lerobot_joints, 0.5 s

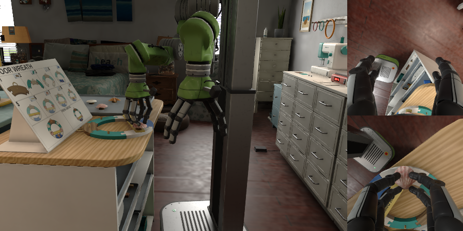R joints -62 15 55 26 39 -117 55, 328 266 52, 1 1 -100, 69 72 1, 16, tips 18 -16 146, 18 16 146, -18 16 147, -18 -16 147. L joints 78 -11 76 48 120 148 -119, 169 618 121, 0 0 -100, 95 33 0, 126, tips 18 74 147, 18 -74 147, -18 -74 147, -18 74 147. Torso joints 765. Base. Camera 297 1309 359, -10 -96 -26, -100 10 1
{"right_j1.pos": -61.8, "right_j2.pos": 15.4, "right_j3.pos": 55.2, "right_j4.pos": 25.5, "right_j5.pos": 39.4, "right_j6.pos": -117.3, "right_j7.pos": 54.8, "right_grip.pos": 13, "right_thumb_x.pos": 18.1, "right_thumb_y.pos": -16.3, "right_thumb_z.pos": 145.8, "right_index_x.pos": 18.4, "right_index_y.pos": 15.7, "right_index_z.pos": 145.9, "right_middle_x.pos": -18.4, "right_middle_y.pos": 15.9, "right_middle_z.pos": 146.5, "right_ring_x.pos": -18.4, "right_ring_y.pos": -15.6, "right_ring_z.pos": 146.5, "left_j1.pos": 77.9, "left_j2.pos": -11.5, "left_j3.pos": 76.1, "left_j4.pos": 48.3, "left_j5.pos": 119.8, "left_j6.pos": 148.1, "left_j7.pos": -119.1, "left_grip.pos": 100, "left_thumb_x.pos": 18.4, "left_thumb_y.pos": 74.0, "left_thumb_z.pos": 146.6, "left_index_x.pos": 18.4, "left_index_y.pos": -74.0, "left_index_z.pos": 146.6, "left_middle_x.pos": -18.4, "left_middle_y.pos": -74.0, "left_middle_z.pos": 146.5, "left_ring_x.pos": -18.4, "left_ring_y.pos": 74.1, "left_ring_z.pos": 146.5, "t1.pos": 765.1, "forward.pos": 0.0, "left.pos": 0.0, "turn_left.pos": 0.0}

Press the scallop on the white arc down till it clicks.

{"right_j1.pos": -61.9, "right_j2.pos": 14.8, "right_j3.pos": 58.3, "right_j4.pos": 24.6, "right_j5.pos": 40.8, "right_j6.pos": -120.4, "right_j7.pos": 56.5, "right_grip.pos": 11, "right_thumb_x.pos": 18.2, "right_thumb_y.pos": -16.0, "right_thumb_z.pos": 146.4, "right_index_x.pos": 18.4, "right_index_y.pos": 15.2, "right_index_z.pos": 146.3, "right_middle_x.pos": -18.4, "right_middle_y.pos": 14.3, "right_middle_z.pos": 146.3, "right_ring_x.pos": -18.4, "right_ring_y.pos": -14.7, "right_ring_z.pos": 146.0, "left_j1.pos": 77.9, "left_j2.pos": -11.5, "left_j3.pos": 76.4, "left_j4.pos": 48.2, "left_j5.pos": 119.6, "left_j6.pos": 148.3, "left_j7.pos": -119.3, "left_grip.pos": 100, "left_thumb_x.pos": 18.4, "left_thumb_y.pos": 74.0, "left_thumb_z.pos": 146.6, "left_index_x.pos": 18.4, "left_index_y.pos": -74.1, "left_index_z.pos": 146.5, "left_middle_x.pos": -18.4, "left_middle_y.pos": -74.1, "left_middle_z.pos": 146.5, "left_ring_x.pos": -18.4, "left_ring_y.pos": 74.1, "left_ring_z.pos": 146.5, "t1.pos": 764.2, "forward.pos": -0.1, "left.pos": -0.2, "turn_left.pos": 0.0}
